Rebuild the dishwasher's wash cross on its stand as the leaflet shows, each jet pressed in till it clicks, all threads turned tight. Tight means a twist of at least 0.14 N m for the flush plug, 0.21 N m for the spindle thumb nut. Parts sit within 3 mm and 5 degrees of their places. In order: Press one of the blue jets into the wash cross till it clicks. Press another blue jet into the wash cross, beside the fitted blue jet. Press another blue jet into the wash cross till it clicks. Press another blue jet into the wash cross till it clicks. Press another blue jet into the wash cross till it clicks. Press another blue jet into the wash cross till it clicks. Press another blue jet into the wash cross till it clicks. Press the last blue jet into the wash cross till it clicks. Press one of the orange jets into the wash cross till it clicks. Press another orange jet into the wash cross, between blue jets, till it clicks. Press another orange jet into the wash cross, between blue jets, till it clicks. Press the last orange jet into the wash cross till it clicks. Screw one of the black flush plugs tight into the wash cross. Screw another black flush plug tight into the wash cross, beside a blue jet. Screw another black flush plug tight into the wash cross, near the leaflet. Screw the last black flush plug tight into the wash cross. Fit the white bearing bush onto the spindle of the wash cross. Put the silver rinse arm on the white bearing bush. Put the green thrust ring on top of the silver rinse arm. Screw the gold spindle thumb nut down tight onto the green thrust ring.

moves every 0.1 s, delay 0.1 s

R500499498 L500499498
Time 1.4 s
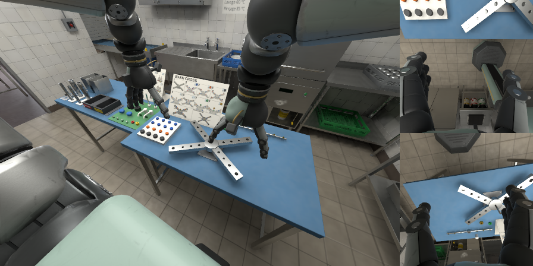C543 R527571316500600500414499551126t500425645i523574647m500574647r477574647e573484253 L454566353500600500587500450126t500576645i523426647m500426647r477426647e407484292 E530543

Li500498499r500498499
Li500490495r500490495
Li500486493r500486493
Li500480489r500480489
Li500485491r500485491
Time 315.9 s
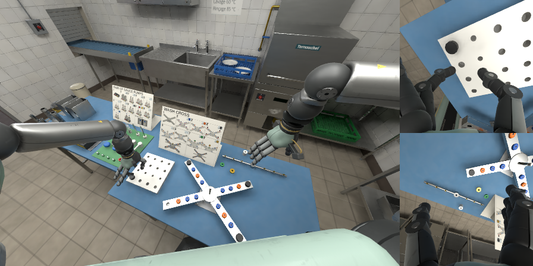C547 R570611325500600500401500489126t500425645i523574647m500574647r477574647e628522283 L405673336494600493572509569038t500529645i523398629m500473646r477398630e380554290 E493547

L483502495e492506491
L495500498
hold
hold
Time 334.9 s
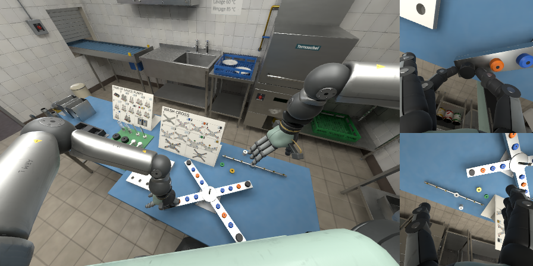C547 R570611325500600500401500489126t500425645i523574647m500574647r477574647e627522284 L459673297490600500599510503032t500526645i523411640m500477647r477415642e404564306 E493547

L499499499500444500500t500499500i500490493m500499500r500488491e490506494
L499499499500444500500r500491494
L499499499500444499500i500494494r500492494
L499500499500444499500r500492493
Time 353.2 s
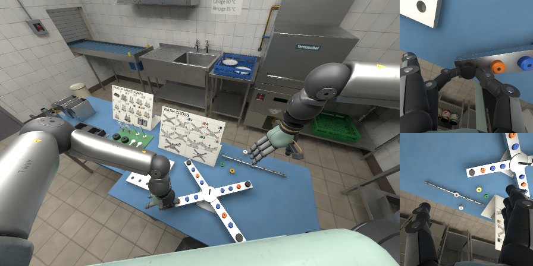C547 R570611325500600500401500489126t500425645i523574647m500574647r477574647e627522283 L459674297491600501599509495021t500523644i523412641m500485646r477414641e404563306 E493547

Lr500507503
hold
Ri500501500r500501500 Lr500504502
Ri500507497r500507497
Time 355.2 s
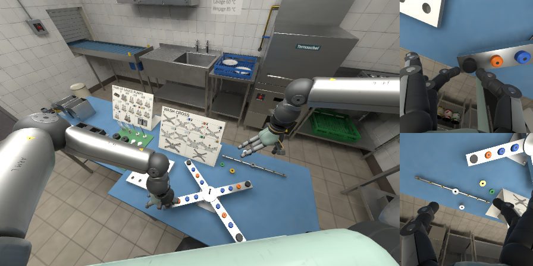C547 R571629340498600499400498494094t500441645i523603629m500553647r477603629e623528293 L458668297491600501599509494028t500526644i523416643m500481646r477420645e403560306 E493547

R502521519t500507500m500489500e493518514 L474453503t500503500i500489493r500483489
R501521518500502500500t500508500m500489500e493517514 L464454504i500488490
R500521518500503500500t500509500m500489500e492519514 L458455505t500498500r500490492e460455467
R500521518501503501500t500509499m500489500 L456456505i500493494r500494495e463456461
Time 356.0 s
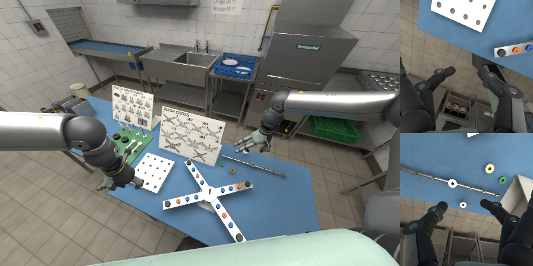C547 R574650359496600500400496502054t500459645i523603629m500531646r477603629e615542306 L425627302491600501599509494038t500529645i523398629m500473646r477399631e371526273 E493547

R502522519501503500500t500507500m500499500 L461459506500500501500r500497497e484481459
R503522519500502501500t500507499i500498502m500488497r500498502 L467466504r500497497e491486469
R503522519500502501500t500501500i500501500m500499500r500501500 L476475503r500497497e494493480
R502522519501502501500t500503500e486521512 L488487501
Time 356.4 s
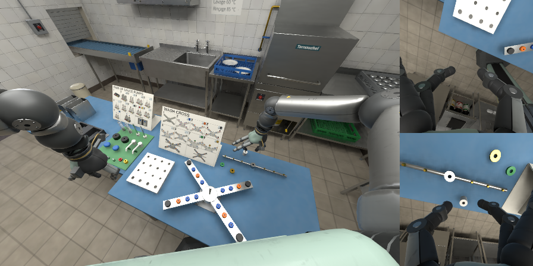C547 R575659367495600500400495505040t500467644i523602630m500525645r477602630e610547311 L412613304491600501599509494038t500529645i523398629m500473646r477400632e366521259 E493547

R502521518501502501500t500505500i500499500m500497500r500499500e486523509 L497496500r500497498
R503521517501502500500t500503501i500499500m500502501r500499500
R502519517501502500500t500502500i500502498r500502498 Lr500496497
R502516513501502501500 Lr500498498
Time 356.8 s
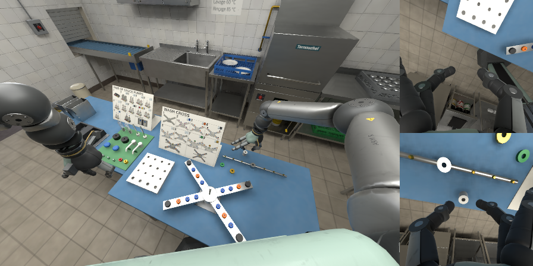C547 R575670375494600500400494508038t500470645i523599632m500525646r477599632e603556315 L410612304491600501599509494038t500529645i523398629m500473646r477399631e365521256 E493547

R501513510i500504496m500502500r500504496
R501511508501501501500i500504497r500504497 Lr500499499
R501509508
R501505505500501500500
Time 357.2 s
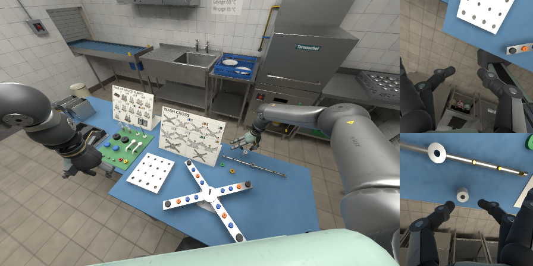C547 R576676380493600501401493510040t500470645i523601630m500528647r477601630e598561318 L410612304491600501599510494038t500529645i523398629m500473646r477399631e365521256 E493547

Ri500501499r500501499
hold
R501499498 L500499498
hold
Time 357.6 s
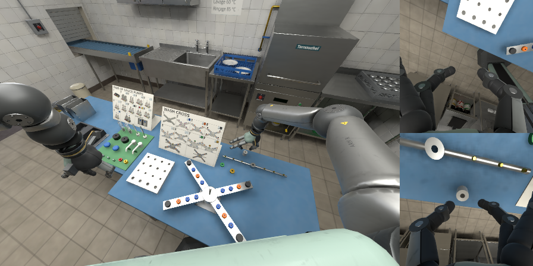C547 R576677381493600501401493511040t500470645i523603629m500528647r477603629e596563319 L410612304491600501599510494038t500529645i523398629m500473646r477398630e365521256 E493547

hold
R500499498
R501498497
hold
R500499498
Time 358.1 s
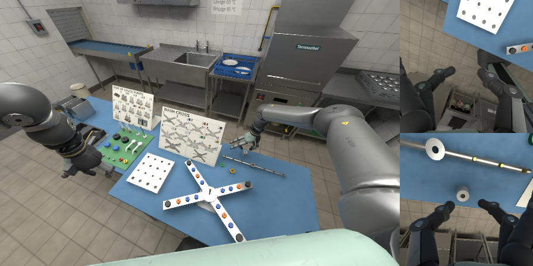C547 R577676381493600501401493511040t500470645i523603629m500528647r477603629e596563319 L410612304491600501599509494038t500529645i523398629m500473646r477398630e365521256 E493547

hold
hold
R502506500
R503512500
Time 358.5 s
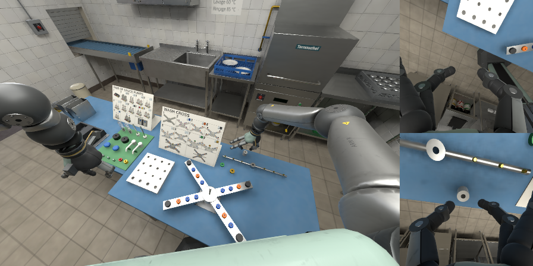C547 R577677381493600501401493511040t500470645i523603629m500528647r477603629e596563319 L410612304491600501599510494038t500529645i523398629m500473646r477398630e365521256 E493547

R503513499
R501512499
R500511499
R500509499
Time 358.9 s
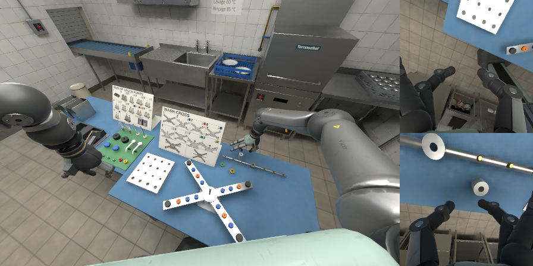C547 R577683381493600500401493511040t500470645i523603629m500528647r477603629e594567319 L410612304490600501599510494038t500529645i523398629m500473646r477398630e365521256 E493547

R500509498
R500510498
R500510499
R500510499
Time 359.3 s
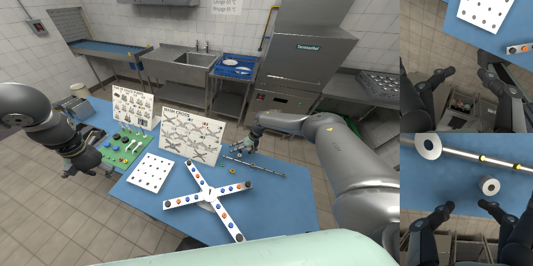C547 R577687381493600501401493511040t500470645i523603629m500528647r477603629e592570319 L410612304491600501599510494038t500529645i523398629m500473646r477398630e365521256 E493547

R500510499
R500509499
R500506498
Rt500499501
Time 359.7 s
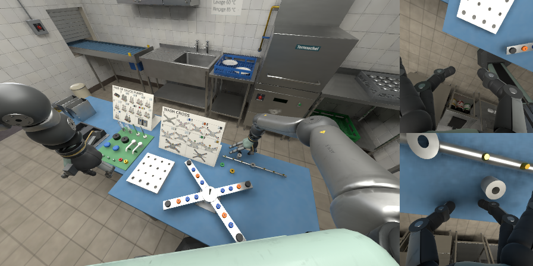C547 R578691382494600501401494511039t500471644i523603629m500528647r477603629e589573320 L410612304491600501599509494038t500529645i523398629m500473646r477398630e365521257 E493547

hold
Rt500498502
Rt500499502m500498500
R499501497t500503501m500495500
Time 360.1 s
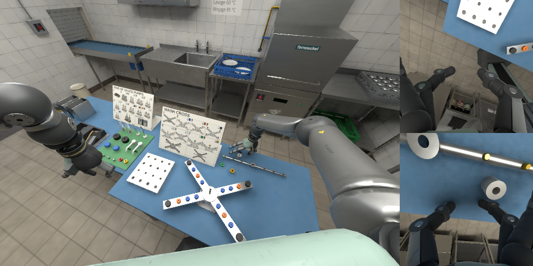C547 R578691382495600501401495511039t500471644i523603629m500528647r477603629e589574321 L410612305491600501599509494038t500529645i523398629m500473646r477398630e365521257 E493547

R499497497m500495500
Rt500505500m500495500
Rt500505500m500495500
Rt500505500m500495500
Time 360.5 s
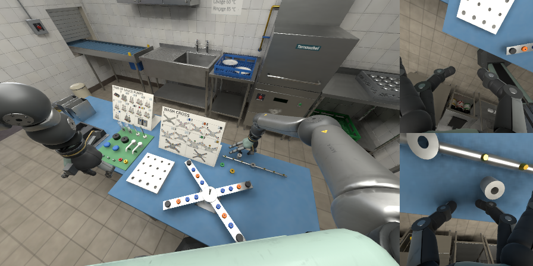C547 R577690381494600501401494511029t500475645i523603629m500522647r477603629e590573319 L410612304490600501599510494038t500529645i523398629m500473646r477398630e365521256 E493547

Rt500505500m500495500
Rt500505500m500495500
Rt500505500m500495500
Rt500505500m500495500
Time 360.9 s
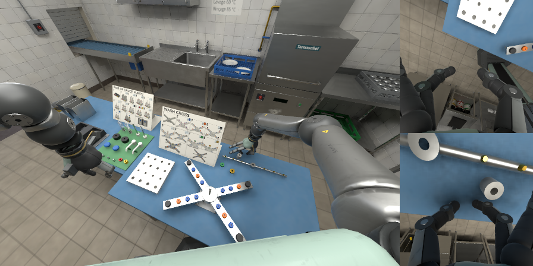C547 R577690381493600501401493511019t500480645i523603629m500517647r477603629e590573319 L410612304491600501599509494038t500529645i523398629m500473646r477398630e365521256 E493547

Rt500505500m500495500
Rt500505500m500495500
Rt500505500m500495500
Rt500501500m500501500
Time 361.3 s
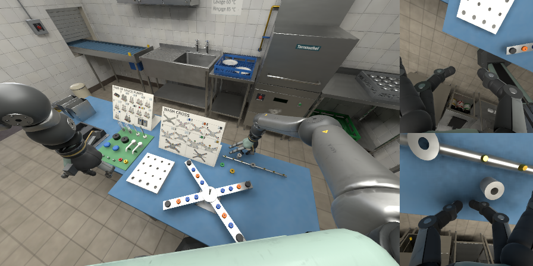C547 R577690381493600501401493511008t500485645i523603629m500511647r477603629e590573319 L410612304491600501599510494038t500529645i523398629m500473646r477398630e365521256 E493547

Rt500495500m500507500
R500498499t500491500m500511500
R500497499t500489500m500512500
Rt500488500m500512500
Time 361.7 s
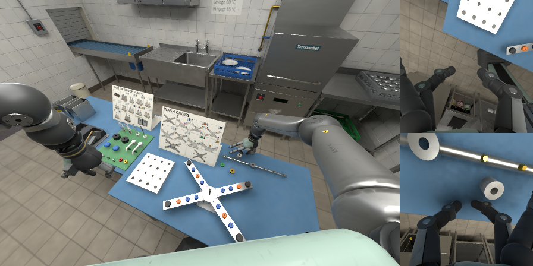C547 R577690381493600501401493511019t500481645i523603629m500518647r477603629e590573319 L410612304491600501599510494038t500529645i523398629m500473646r477398630e365521256 E493547

R501498498t500490500m500509500
R501497498
R500488499
R500477499
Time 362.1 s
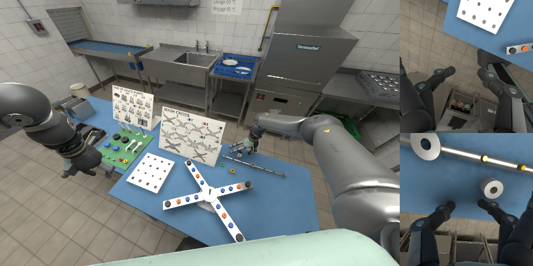C547 R578689381493600501401493511039t500471645i523603629m500528647r477603629e591572319 L410612304491600501599510494038t500529645i523398629m500473646r477398630e365521256 E493547

R500470499
R500471498
R500480499e502486501
hold
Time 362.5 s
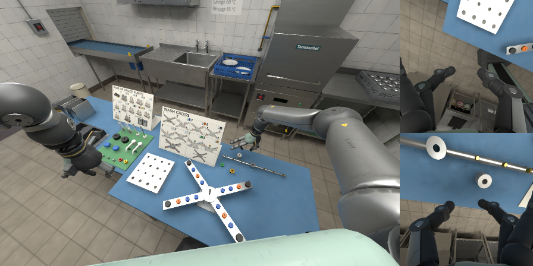C547 R577677381493600501401493511041t500470645i523603629m500528647r477603629e596564318 L410612304491600501599510494038t500529645i523398629m500473646r477398630e365521256 E493547

R500498499500499500500
hold
R500499499
R496499496500506500500
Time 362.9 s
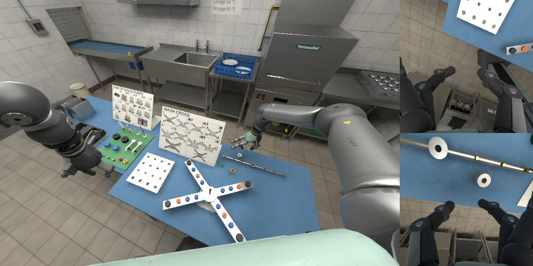C547 R578676381493600501401493510041t500470645i523603629m500528647r477603629e597562318 L410611304491600501599509494038t500529645i523398629m500473646r477398630e365521256 E493547

R490499493500514500500
R484499489500522500500
R480499487500528500500
R481499488500527500500
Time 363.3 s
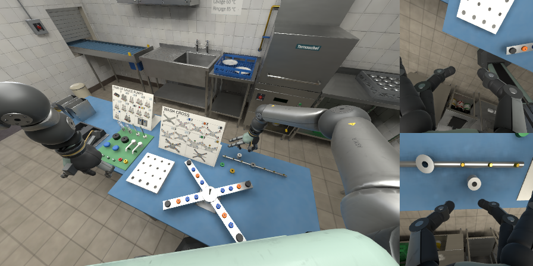C547 R572676378494600503406493535041t500470645i523603629m500528647r477603629e599563317 L410611304491600501599510494038t500529645i523398629m500473646r477398630e365521256 E493547

R485499491500521500500
R491499493500513500500
hold
hold
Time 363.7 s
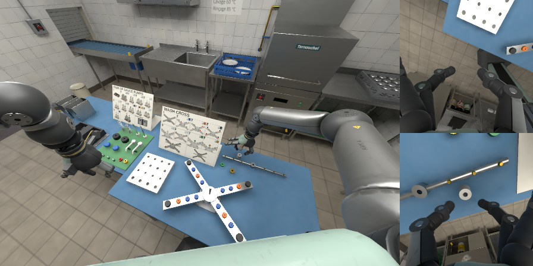C547 R567676375495600504419493559041t500470645i523603629m500528647r477603629e601565316 L410611304491600501599509494038t500529645i523398629m500473646r477398630e365521256 E493547

R499507498
R498514498499500501500
R498515498
R500512499
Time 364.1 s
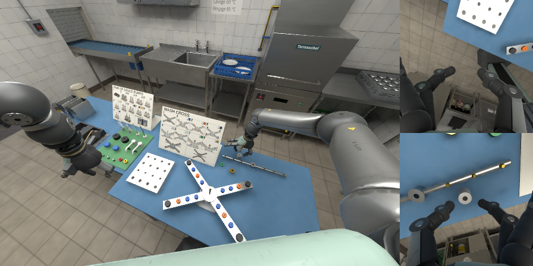C547 R566680375494600503419493559041t500470645i523603629m500528647r477603629e600567316 L410611304491600501599510494038t500529645i523398629m500473646r477398630e365521256 E493547

R500510499
R500509498
R500509498e493504503
R501510499
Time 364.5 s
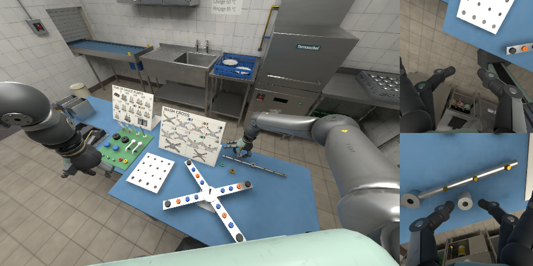C547 R566684375494600503419493559041t500470645i523603629m500528647r477603629e598570317 L410611304491600501599510494038t500529645i523398629m500473646r477398630e365521256 E493547

R500509500
R500509499
R500510499
R500509499
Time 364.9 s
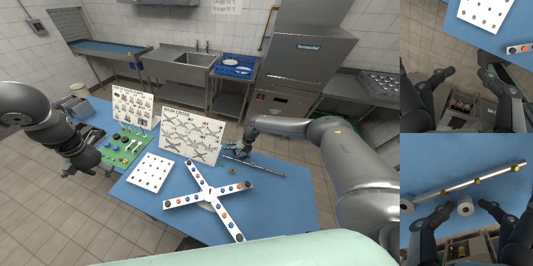C547 R566690375494600503419493559041t500470645i523603629m500528647r477603629e595573317 L410611304491600501599509494038t500529645i523398629m500473646r477398630e365521256 E493547

R500505499
hold
hold
hold
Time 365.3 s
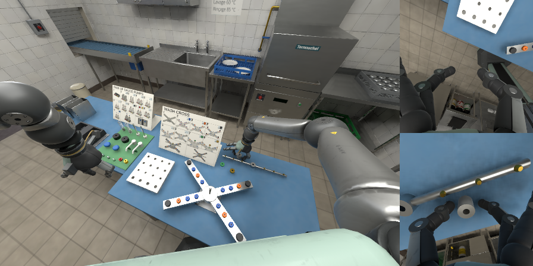C547 R566690376495600503419494559040t500470644i523603629m500528647r477603629e594573318 L410611305491600501599509494038t500529645i523398629m500473646r477398630e365521257 E493547

R500501498t500502501m500496500
R500497498t500504501m500495500
Rm500495500
Rt500505500m500495500
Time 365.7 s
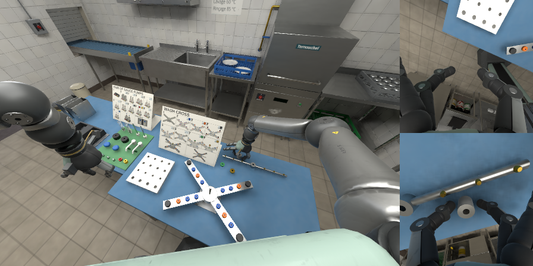C547 R566689375494600503419494559034t500473645i523603629m500524647r477603629e595572317 L410611304491600501599510494038t500529645i523398629m500473646r477398630e365521256 E493547

Rt500505500m500495500
Rt500505500m500495500
R500499499t500505500m500495500
Rt500505500m500494500
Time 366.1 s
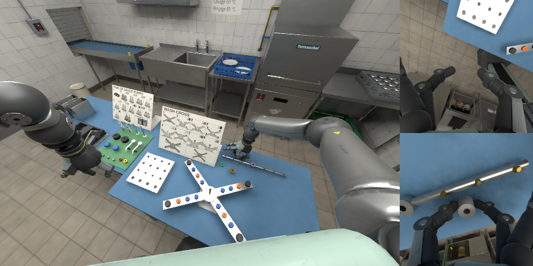C547 R566689375494600503419493559025t500477645i523603629m500520647r477603629e595572317 L410611304491600501599510494038t500529645i523398629m500473646r477398630e365521256 E493547

Rt500502499i500499501m500496498r500499501
Rt500506498i500496504m500490496r500496504
R500498499t500509496i500494505m500485494r500494505
R500493499t500510497i500494505r500494505
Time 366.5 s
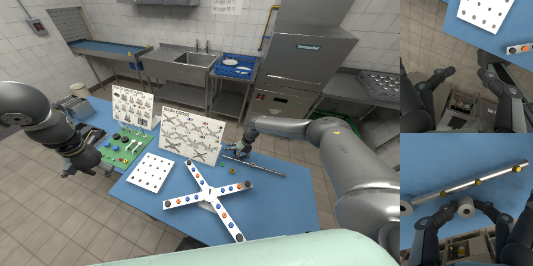C547 R566689375494600503419493559022t500478645i523600632m500518646r477600632e595572317 L410611304491600501599509494038t500529645i523398629m500473646r477398630e365521256 E493547

R501486499t500510497i500494505m500485495r500494505
R501478498i500494505r500494505
R498472495500498500500i500494505r500494505
R488469484500490500500i500494504r500494504
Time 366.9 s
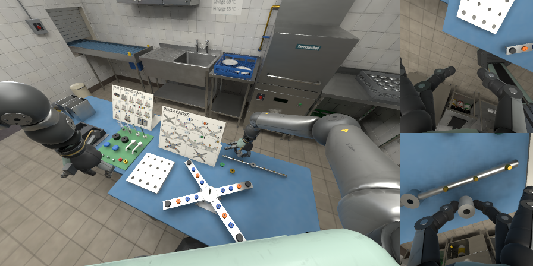C547 R566682374494600504419493558021t500479645i523594636m500518646r477594637e598569317 L410611304491600501599510494038t500529645i523398629m500473646r477398630e365521256 E493547

R478469472500482500500e512476496
R472469464500478500500i500497502r500497502
R470470461500476500500i500496502r500496502
R469472460499475500500
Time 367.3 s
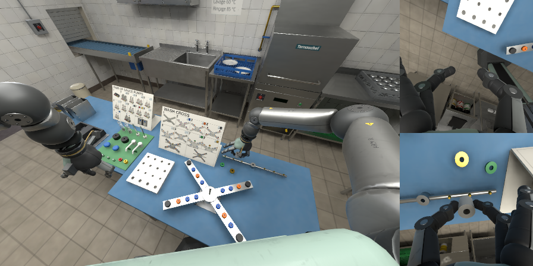C547 R556669362493600502406493534021t500479645i523589640m500518646r477589640e604560315 L410611304491600501599509494038t500529645i523398629m500473646r477398630e365521256 E493547

R468474461499475500500
R468476460500475500500i500496502r500496502
R467477458500475500500i500495502r500495502
R467479458499475500500e485486509 Le501501502
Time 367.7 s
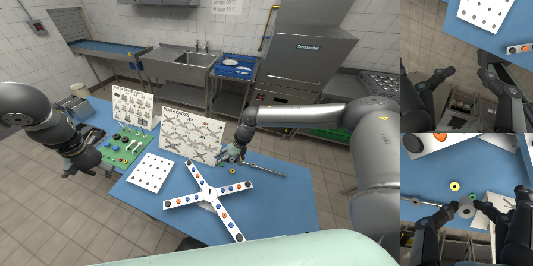C547 R541658345493600500400493496021t500479645i523584642m500518646r477584642e605554314 L410611304491600501599509494038t500529645i523398629m500473646r477398630e365521256 E493547

R466481458499475500500i500496502r500496502
R466483457499475500500
R466485457499475500500
R467488458500476500500
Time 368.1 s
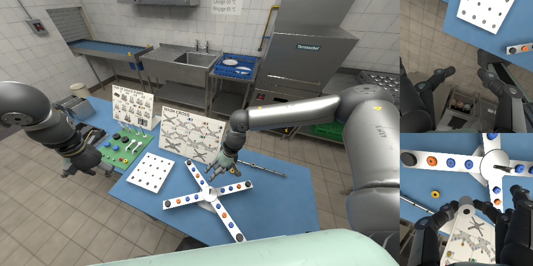C547 R526650327494600497409493459021t500479645i523579645m500518646r477579645e599548318 L410611304491600501599509494038t500529645i523398629m500473646r477398630e365521257 E493547

R469489460500478500500
R475491467499482500500
R482493476499487500500e477493508
R491496487500493500500e485495504
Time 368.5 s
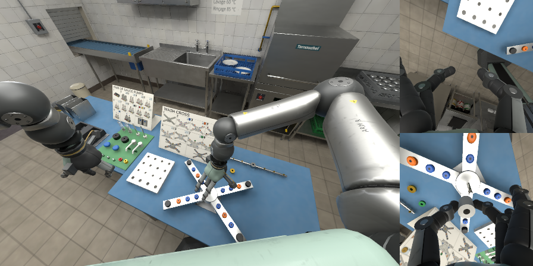C547 R514646311495600495426493433021t500479645i523579645m500518646r477579645e586546324 L410611304491600501599509494038t500529645i523398629m500473646r477398630e365521257 E493547

hold
hold
R502499499
R501501499
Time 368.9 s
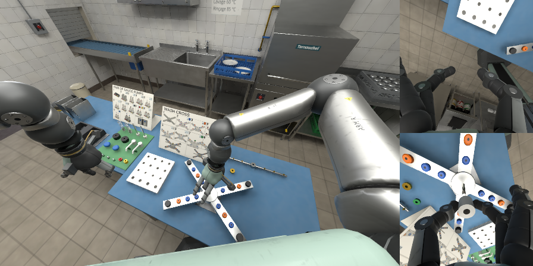C547 R512645309495600495429493430021t500479645i523579645m500518646r477579645e582545325 L410611304491600501599509494038t500529645i523398629m500473646r477398630e365521257 E493547

R502508499
R503514500500500501500
R502515500
R502513500
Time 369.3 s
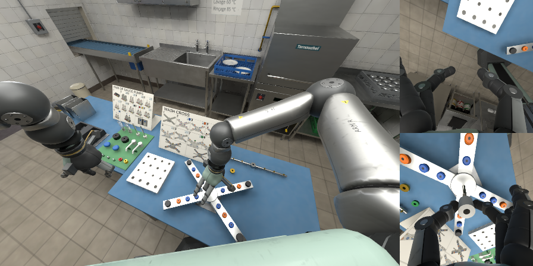C547 R513649310495600495428493431021t500479645i523579645m500518646r477579645e582547325 L410611304491600501599509494038t500529645i523398629m500473646r477398630e365521257 E493547

R502511499
R501509499
hold
hold
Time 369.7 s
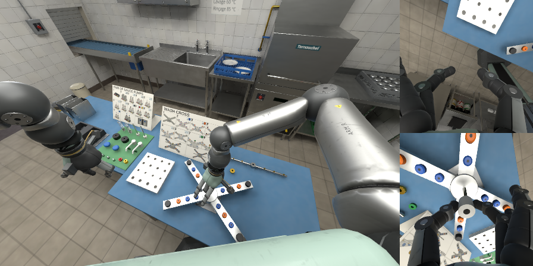C547 R513654310495600495428493431021t500479645i523579645m500518646r477579645e582551325 L410611304491600501599509494038t500529645i523398629m500473646r477398630e365521256 E493547

hold
R501506499
R501512499
R501517499
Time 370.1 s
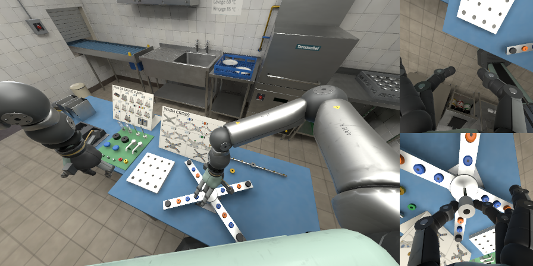C547 R513656310495600495428493430021t500479645i523579645m500518646r477579645e582552325 L410611304491600501599509494038t500529645i523398629m500473646r477398630e365521257 E493547

R501519499
R501521499
R500520499e495512500
R501517498e497510500
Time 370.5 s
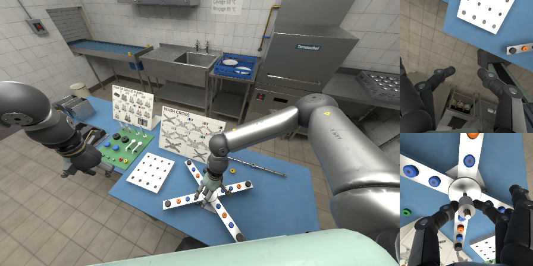C547 R513665310495600495428493431021t500479645i523579645m500518647r477579645e581558325 L410611304491600501599509494038t500529645i523398629m500473646r477398630e365521257 E493547

R501513499e497507500
R501511499e498506500
R501508500e499507499
R501508499e500508499
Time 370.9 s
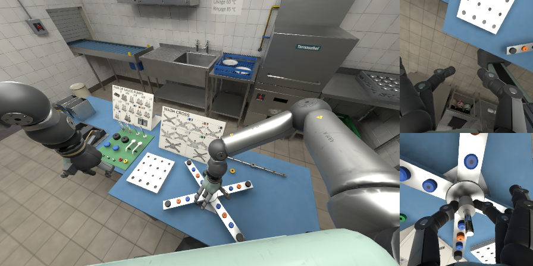C547 R513671310495600495428493430021t500479645i523579645m500518647r477579645e579562325 L410611304491600501599509494038t500529645i523398629m500473646r477398630e365521257 E493547

R501507499e499504500
R501504499e499502500
hold
hold
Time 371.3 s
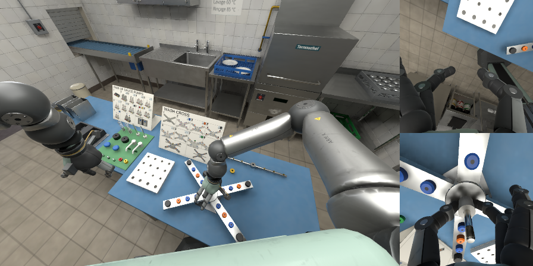C547 R513672310495600495428493430021t500479645i523579645m500518646r477579645e579563326 L410611304491600501599509494038t500529645i523398629m500473646r477398630e365521257 E493547

hold
R501501498t500507498i500499500m500489496r500499500
R501499498t500502499m500496499
R501498499t500499500i500501500m500501500r500501500
R501498499i500501500r500501500
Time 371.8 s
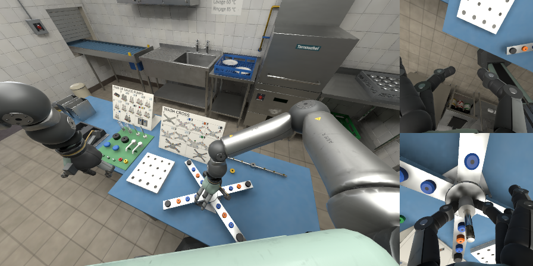C547 R513672310495600495428493430023t500478645i523578645m500519647r477578645e579563325 L410611304491600501599509494038t500529645i523398629m500473646r477398630e365521257 E493547

R501497498
R501494498
R501484499t500498500m500501500
R501472500t500493500i500505497m500507500r500505497
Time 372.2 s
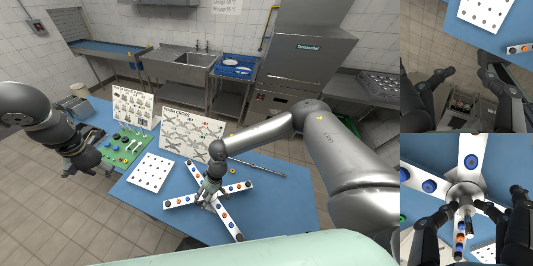C547 R513669309495600495428493431025t500477645i523579645m500520647r477579645e580561325 L410611304491600501599509494038t500529645i523398629m500473646r477398630e365521257 E493547

R503459501500499500500t500489500i500513492m500511500r500513492
R508452503t500491500i500514492r500514492
R521459512500497500500t500496500i500515490m500505500r500515490e525467492
R535473522500495500500t500499500i500511492r500511492
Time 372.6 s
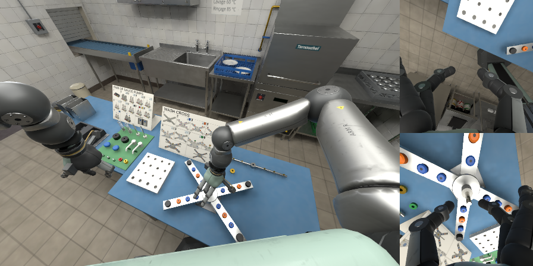C547 R515652311494600495430493429044t500468645i523592638m500530647r477592638e584552325 L410612304491600501599509494038t500529645i523398629m500473646r477398630e365521257 E493547

R543490529499493500500i500509493r500509493
R547504531499492500500
R547512532500492500500
R545518530500493500500
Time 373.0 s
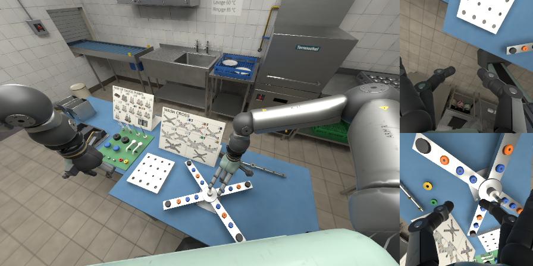C547 R534651324495600494438492422044t500468645i523602630m500530647r477602630e600547317 L410613304491600501599509494038t500529645i523398629m500473646r477398630e365521257 E493547

R543522528500493500500
R543523528501492499500
R542524528501492499500e509507494
R542525528501493500500e506506496
